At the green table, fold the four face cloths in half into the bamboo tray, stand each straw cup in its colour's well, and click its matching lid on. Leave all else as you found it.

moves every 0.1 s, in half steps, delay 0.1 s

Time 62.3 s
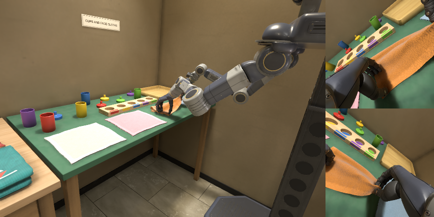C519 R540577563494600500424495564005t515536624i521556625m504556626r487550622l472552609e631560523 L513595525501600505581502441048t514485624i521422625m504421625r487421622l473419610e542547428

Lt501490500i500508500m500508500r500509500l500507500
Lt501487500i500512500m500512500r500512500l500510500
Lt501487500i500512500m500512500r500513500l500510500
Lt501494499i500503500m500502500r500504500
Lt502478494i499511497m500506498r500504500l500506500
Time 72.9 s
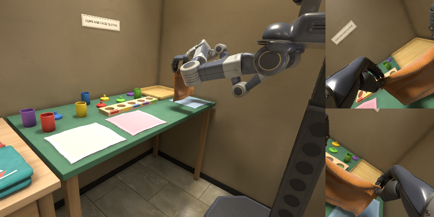C519 R561533589471594519428466561005t515537624i521556625m504556626r487550622l472552609e635553537 L529533550477594525572534440004t515463625i521444626m504444625r487450622l473448609e537522450

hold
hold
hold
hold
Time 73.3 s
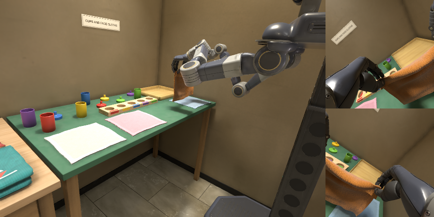C519 R561533589471594519428466561005t515537624i521556625m504556626r487550622l472552609e635553537 L529533550477594525572534440004t515463625i521444626m504444625r487450622l473448609e537522450

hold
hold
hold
B503499500
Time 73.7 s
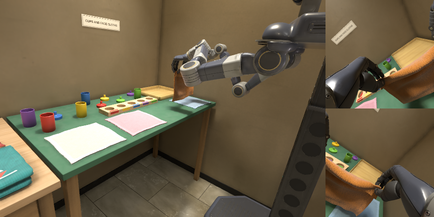C519 R561533589471594519428466561005t515537624i521556625m504556626r487550622l472552609e635553537 L529533550477594525572534440004t515463625i521444626m504444625r487450622l473448609e537522450

B510496500
B517493500
B524491500
B531488500
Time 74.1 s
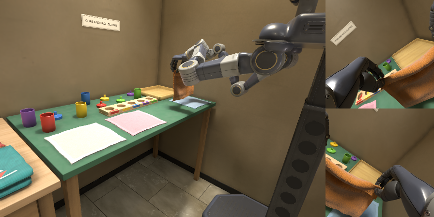C519 R558533595471594519428466561005t515537624i521556625m504556626r487550622l472552609e632553543 L525533556477594525572534440004t515463625i521444626m504444625r487450622l473448609e534522456

B538486500
B542484500
B546482500
B549481500
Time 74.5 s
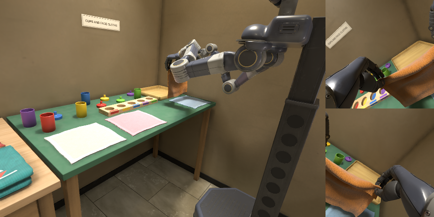C519 R549533610471594519428466561005t515537624i521556625m504556626r487550622l472552609e625553555 L517533571477594525572534440004t515463625i521444626m504444625r487450622l473448609e527522469

B551480500
B553480500
B554480500
B553480500
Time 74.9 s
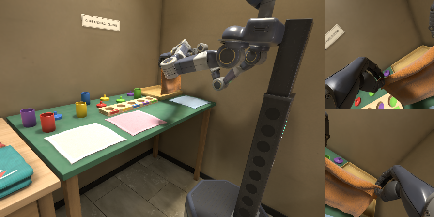C519 R538533631471594519428466561005t515537624i521556625m504556626r487550622l472552609e613553576 L505533592477594525572534440004t515463625i521444626m504444625r487450622l473448609e515522490

B550481500
B547482500
B544483500
B539485500
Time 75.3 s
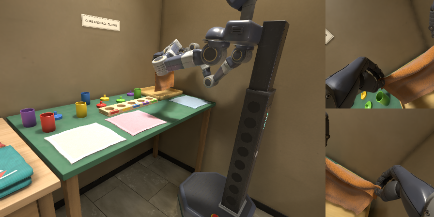C519 R526533652471594519428466561005t515537624i521556625m504556626r487550622l472552609e602553597 L493533613477594525572534440004t515463625i521444626m504444625r487450622l473448609e503522511

B534487500
B528489500
B521492500
B514495500
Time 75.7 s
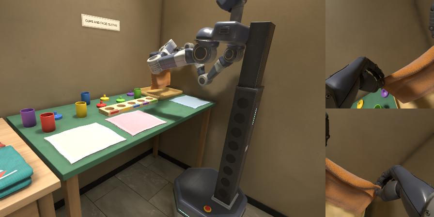C519 R518533667471594518428466561005t515537624i521556625m504556626r487550622l472552609e593554614 L485533627477594525572534440004t515463625i521444626m504444625r487450622l473448609e494522527

hold
hold
hold
hold
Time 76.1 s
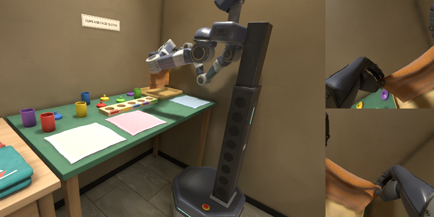C519 R518532667471594519428466561005t515537624i521556625m504556626r487550622l472552609e592554615 L485532628476594525572534440004t515463625i521444626m504444625r487450622l473448609e494522529

hold
hold
hold
hold
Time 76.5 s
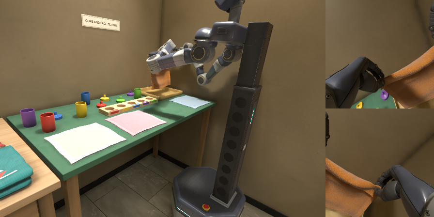C519 R517533667471594519428466561005t515537624i521556625m504556626r487550622l472552609e592553615 L485533628477594525572534440004t515463625i521444626m504444625r487450622l473448609e494522529

hold
hold
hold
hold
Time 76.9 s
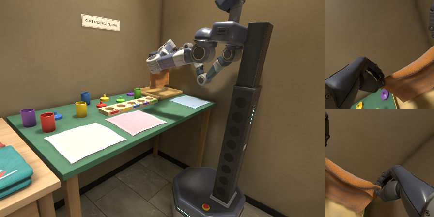C519 R517533667471594519428466561005t515537624i521556625m504556626r487550622l472552609e592553615 L485533628477594525572534440004t515463625i521444626m504444625r487450622l473448609e494522529

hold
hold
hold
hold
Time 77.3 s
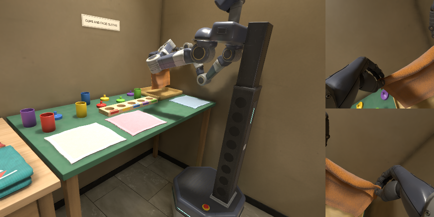C519 R517533667471594519428466561005t515537624i521556625m504556626r487550622l472552609e592553615 L485533628477594525572534440004t515463625i521444626m504444625r487450622l473448609e494522529

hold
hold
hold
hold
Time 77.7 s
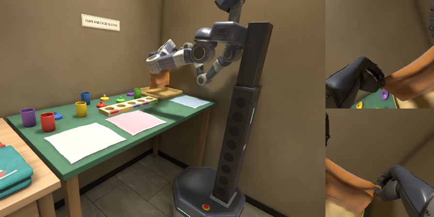C519 R517533667471594519428466561005t515537624i521556625m504556626r487550622l472552609e592553615 L485533628477594525572534440004t515463625i521444626m504444625r487450622l473448609e494522529

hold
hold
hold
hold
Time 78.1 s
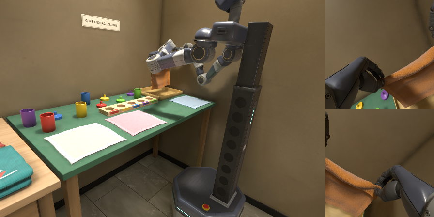C519 R517533667471594519428466561005t515537624i521556625m504556626r487550622l472552609e592553615 L485533628477594525572534440004t515463625i521444626m504444625r487450622l473448609e494522529

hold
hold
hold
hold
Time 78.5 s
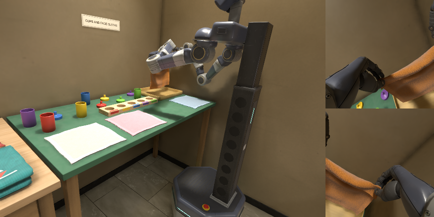C519 R517533667471594519428466561005t515537624i521556625m504556626r487550622l472552609e592553615 L485533628477594525572534440004t515463625i521444626m504444625r487450622l473448609e494522529

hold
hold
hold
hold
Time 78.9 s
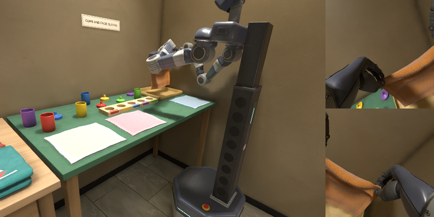C519 R517533667471594519428466561005t515537624i521556625m504556626r487550622l472552609e592553615 L485533628477594525572534440004t515463625i521444626m504444625r487450622l473448609e494522529

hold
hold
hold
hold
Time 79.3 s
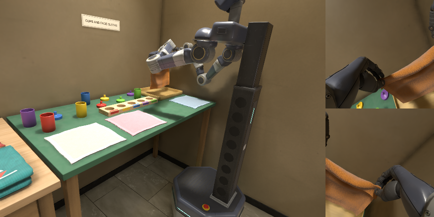C519 R517533667471594519428466561005t515537624i521556625m504556626r487550622l472552609e592553615 L485533628477594525572534440004t515463625i521444626m504444625r487450622l473448609e494522529

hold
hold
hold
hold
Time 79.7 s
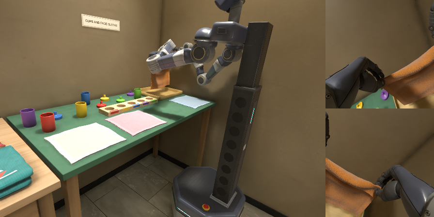C519 R517533667471594519428466561005t515537624i521556625m504556626r487550622l472552609e592553615 L485533628477594525572534440004t515463625i521444626m504444625r487450622l473448609e494522529

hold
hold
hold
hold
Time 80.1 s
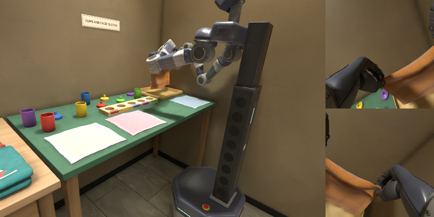C519 R517533667471594519428466561005t515537624i521556625m504556626r487550622l472552609e592553615 L485533628477594525572534440004t515463625i521444626m504444625r487450622l473448609e494522529

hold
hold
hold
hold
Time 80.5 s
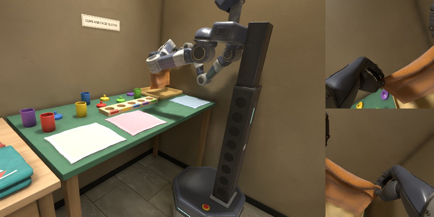C519 R517533667471594519428466561005t515537624i521556625m504556626r487550622l472552609e592553615 L485533628477594525572534440004t515463625i521444626m504444625r487450622l473448609e494522529

R500508494 L499508496
R497518494 L497518494
R495526494 L496524493
R495528494 L496528496
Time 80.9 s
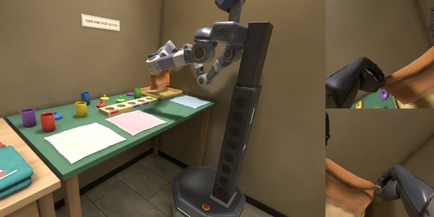C519 R517536667471594519428466561005t515537624i521556625m504556626r487550622l472552609e592555614 L484535628476594525572534440004t515463625i521444626m504444625r487450622l473448609e494523528

R495532497 L496532498
R494532503 L493534501
R490534507 L490536507
R485534511 L484536512
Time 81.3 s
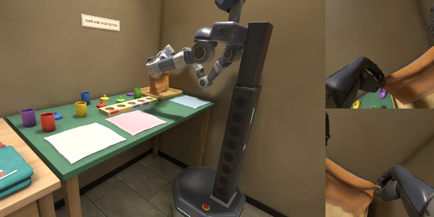C519 R515543667471594519428466561005t515537624i521556625m504556626r487550622l472552609e594558611 L483543628477594525572534440004t515463625i521444626m504444625r487450622l473448609e494527526

R481536515 L481534515e504506502
R478534517501500501500 L478532517e504502504
R475530520 L475530520501500501500e507504507
R473528521501500501500 L473530521e508504509
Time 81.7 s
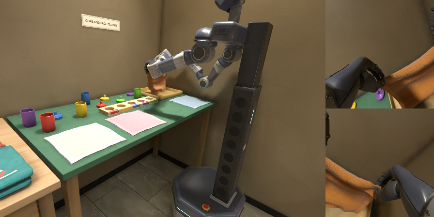C519 R510552672471594519428466560005t515537624i521556625m504556626r487550622l472552609e594559610 L477552633476594525572534440004t515463625i521444626m504444625r487450622l473448609e496529527

R473528521503500503500 L475530520503500503500e508504512
R475530520 L475530520
R476528519 L476530519
R478528517501500501500 L478528517
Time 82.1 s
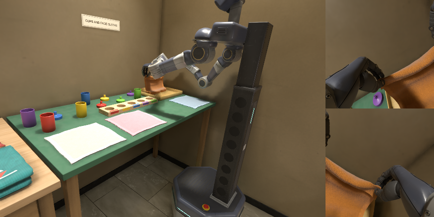C519 R504559677470593520428465560005t515537624i521556625m504556626r487550622l472552609e593558611 L471559638475593526572536440004t515463625i521444626m504444625r487450622l473448609e498530530

R479526516 L479526516501500501500
R481524515501500501500 L481524515
R482522513 L482522513
R484520512501500501500 L484520512503500500500
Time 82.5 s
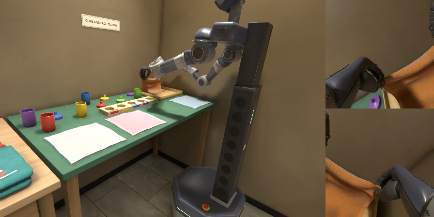C519 R499565681470593520429464560005t515537624i521556625m504556626r487550622l472552609e591556611 L466565642475593526572536440004t515463625i521444626m504444625r487450622l473448609e500531533

R488516511 L485516511
R491514508501500501500 L490514507501500501500
R494508503 L494506503
hold
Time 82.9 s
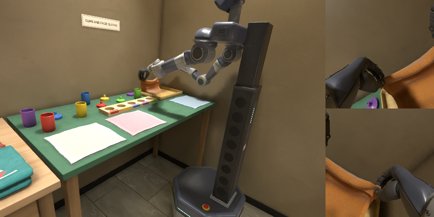C519 R496568683469593520429463560005t515537624i521556625m504556626r487550622l472552609e590555612 L464568644474593527571537440004t515463625i521444626m504444625r487450622l473448609e502531535

hold
hold
R501498499
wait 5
R501506499499500499500 L503506495499500499500
R501514499496500496500 L507514493496500496500
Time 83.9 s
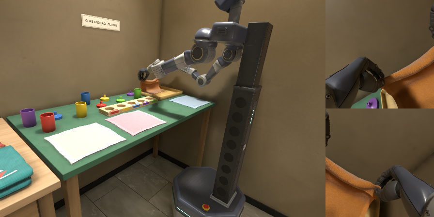C519 R496568683469593520429463560005t515537624i521556625m504556626r487550622l472552609e590555612 L464568644474593527571537440004t515463625i521444626m504444625r487450622l473448609e502531535

R503520497493500493500 L509520492493500493500
R503522495493500493500 L509522492493500493500
R505524493492500491500 L512524489492500491500
R507524493492500488500 L515526487491500490500
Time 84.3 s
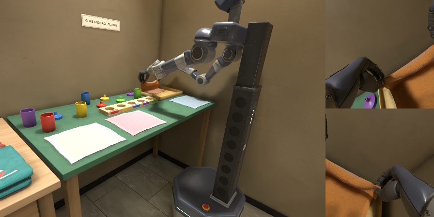C519 R497574683474595516427470561005t515537624i521556625m504556626r487550622l472552609e589554613 L466573643479595522573530439004t515463625i521445626m504444625r487450622l473448609e503532535

R513526488491500487500 L518526484491500487500e503496503
R518526484488500487500 L518526481489500485500
R522524480488500487500 L520524480488500487500
R524522479489500485500 L522524480487500485500
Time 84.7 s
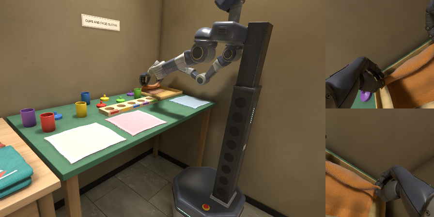C519 R500580680483598508425482563005t515536624i521556625m504556626r487550622l472552609e589553613 L470579639489598515576518437004t515463625i521445625m504444625r487450622l473448609e503532535

R522520480488500484500 L521520481487500485500
R521518481487500485500 L521516481487500485500
R518514481488500487500 L519514483489500485500
R518510484489500488500 L517512482491500487500
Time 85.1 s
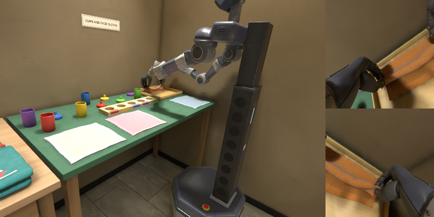C519 R505584676493600500423495564005t515536624i521556625m504556626r487550622l472552609e589553613 L474584636499600506577504436004t515463625i521445625m504444625r487450622l473448609e504532536

R515508487491500490500 L515510484491500490500
R513508488492500491500 L513508488492502491500
R508504491496500493500 L509502492
L503498495499500499500
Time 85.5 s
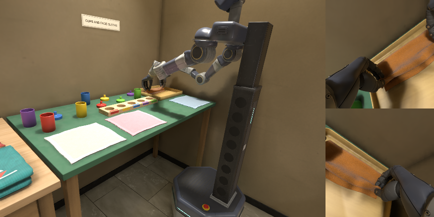C519 R508587673502600492424506564005t515536624i521556625m504556626r487550622l472552609e588552614 L478587633508600499576494436004t515463625i521445625m504444625r487450622l473448609e505532537

L500498497
hold
hold
hold
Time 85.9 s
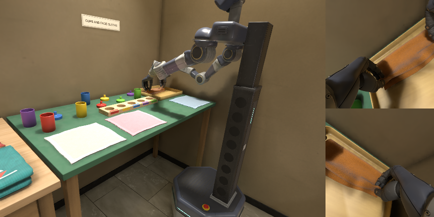C519 R509587673503600492424507564005t515536624i521556625m504556626r487550622l472552609e588552614 L478587632508600498576493436004t515463625i521445625m504444625r487450622l473448609e505532537

hold
hold
R502498496
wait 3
R500504497 L502504496
R502508496 L502510496
R503512497 L500512497
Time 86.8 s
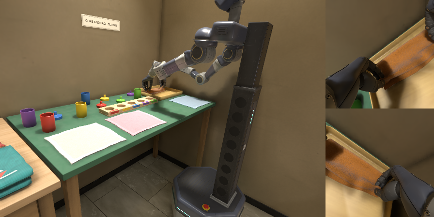C519 R509588672503600492424508564005t515536624i521556625m504556626r487550622l472552609e588552614 L478587632508600499576493436004t515463625i521445625m504444625r487450622l473448609e505532537

R501512499 L500512497
R499512501 L499512501
R494512503 L496512504
R493508504 L493508504
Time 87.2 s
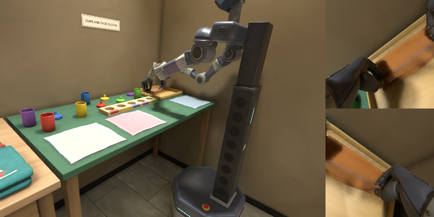C519 R508591673503600492424508564005t515536624i521556625m504556626r487550622l472552609e588552613 L477591633508600498576492436004t515463625i521445625m504444625r487450622l473448609e506533538

R493506504 L494506503
L497504500
hold
hold
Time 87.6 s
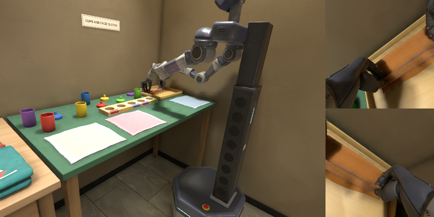C519 R507592674503600492424508564005t515536625i521556625m504556626r487550622l472552609e587551614 L476592634508600498576493436004t515463625i521445625m504444625r487450622l473448609e507532539

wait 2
Ri500499500
Rt500497500i500505500m500505500r499507501l499507501 Lt500504500i500495501m500495501r500493501l498493501
Rt500487501i500514501m500514501r499517501l498518502 Lt500514500i500485501m500485501r500483501l498481501
Rt500480500i500519500m500515500r499527501l500522501 Lt500520500i500482500m500484500r499474500l498476500
Rt500483500i500517500m500517500r501519499l501517499 Lt500517499i500483499m500483499r501482499l501482499
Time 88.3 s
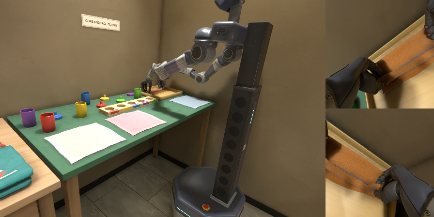C519 R507592674503600492424507564022t515529625i521565626m504565626r486562623l471564611e587551614 L476592634508600498576493436021t515471625i521435626m504435626r487438623l471436611e507532539

Rm500511499l500512498 Ll501490499
Rr501505499l501507499 Lt500504500m500494500r501495499l502494499
Rm500503500
Rr500502500l501502500
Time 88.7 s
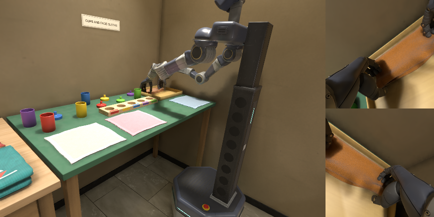C519 R507592674503600492424507564048t515516625i521578626m504578625r488578622l472580610e587551614 L476592634508600498576493436048t515485624i521422625m504422625r488423622l472420609e507532539

hold
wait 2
R503480497501500501500 L502478496501500501500
R504460496503500503500 L503460495503500503500
R509450492503500503500 L508450491503500503500
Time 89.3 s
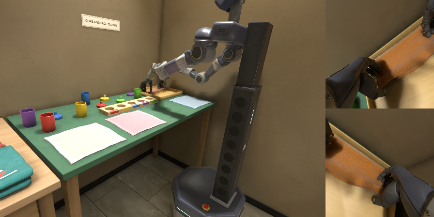C519 R507589674502600493424506564049t515515625i521578626m504579625r488579622l472581610e587551614 L476589634508600499576494436048t515485625i521422625m504422625r488421621l473419609e506532538

R511452488503500503500m500499500 L512450486503500503500
R518460484503500503500 L518458484503500503500e481496482
R525470480503500503500 L524470481503500503500
R537476472503500503500 L534476475503500503500
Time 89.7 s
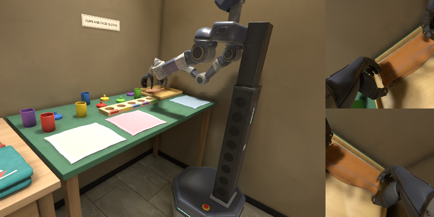C519 R510580671500600495424503564048t515515625i521578626m504578625r488579622l472581610e590554613 L479580631505600501577497436048t515485625i521422625m504421625r488421621l473419609e501532533

R549480467 L544480468
R554484462501500501500 L550484466501500501500
R554488462 L553490466503500500500
R551494465 L547494469e497516479
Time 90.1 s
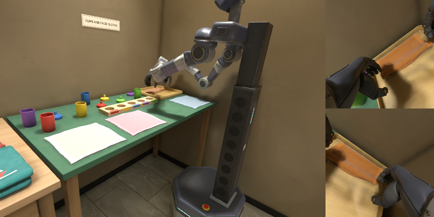C519 R521576664498600497424500565048t515515625i521578626m504578625r488579622l472581610e597562607 L489576625503600503577500436048t515485625i521422625m504421625r488421621l473419609e500537527

R544496471 L540496472e497508484
R526498482 L524498484
L507500493
hold
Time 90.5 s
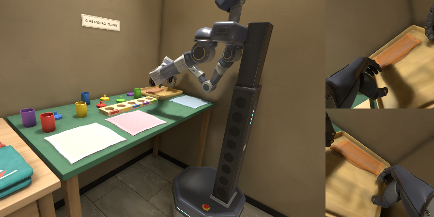C519 R528575659498600497424500565048t515515625i521579626m504578625r488579622l472581610e601565603 L496575621504600504577500436048t515485625i521422625m504421625r488421621l473419609e500538525

hold
R513498491t500498500i500502500m500502500r500502500l500502500 L513498491t500502500i500498500m500498500r500498500l500498500
R526498482 L529498482
R537500475501500501500m500502500 L537500475i500498500
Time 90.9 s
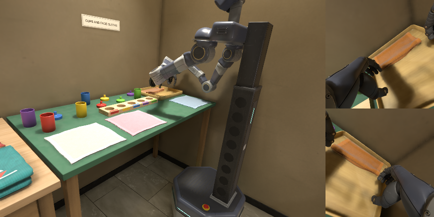C519 R529576659498600496424501564049t515515625i521579626m504578625r488579622l472581610e601565603 L496575620504600504577499436049t515485625i521422625m504421625r488421621l473419609e500539524

R541500474 L540500472
R545500473 L546502470
R547500469 L547502469e503512489
R551502465 L550502466e503512489
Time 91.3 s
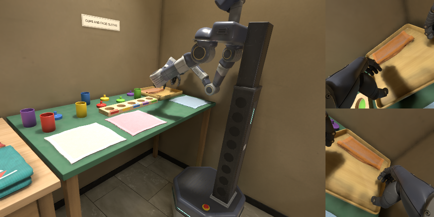C519 R539576653497600497424500565052t515514625i521580626m504580625r487581622l472583610e609570595 L507576614504600504577500436052t515487625i521420625m504420625r488420621l472417609e501543521

R556504463 L554502462e508516490
R557504462 L559504461e510520491
R557504459 L559504461e512518492
R560504457 L560506459e513518494
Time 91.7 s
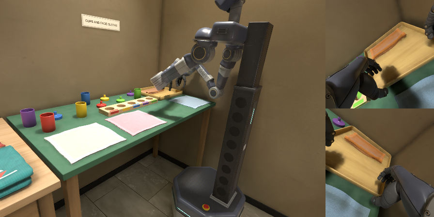C519 R551577645497600497424499565052t515514625i521580626m504580625r487581622l472583610e616574585 L519577606504600504577500436052t515487625i521420625m504420625r488420621l472417609e503547518

R562506455 L562506455e516520494
R562506455 L563506454501500501500e517520495
R562506455 L562506455e517518498
R560508457501498501500 L559508458
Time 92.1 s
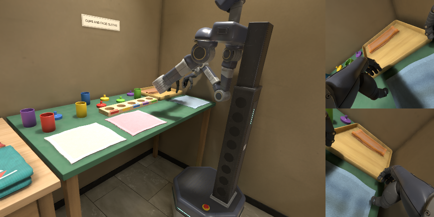C519 R565578635497600497424499565052t515514625i521580626m504580625r487581622l472583610e623576571 L532578596503600505577501436052t515487625i521420625m504420625r488420621l472417609e506552517

R556508461 L554508462
R549510464 L547510466
R540512470 L540514470
R531520475 L531520475500500503500
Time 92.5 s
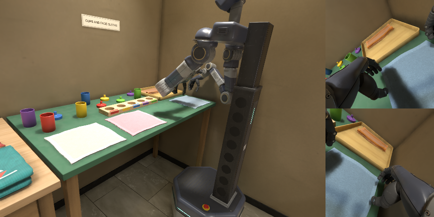C519 R575580628496600498423498564052t515514625i521580626m504580625r487581622l472583610e628575560 L542580589503600505577501436052t515487625i521420625m504420625r488420621l472417609e510555517

R527526479 L524524481e507508493
R522530483 L519530485500500500500e505508490
R516530488 L515532489
R507520493 L507518493
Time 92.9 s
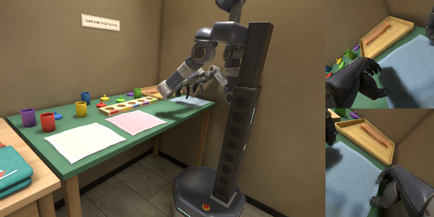C519 R582586623496600498423499564052t515514625i521580626m504580625r487581622l472583610e632571546 L549586585502600505577502436052t515487625i521420625m504420625r488420621l472417609e513558514

R503506497
hold
hold
R500504497 L501506499
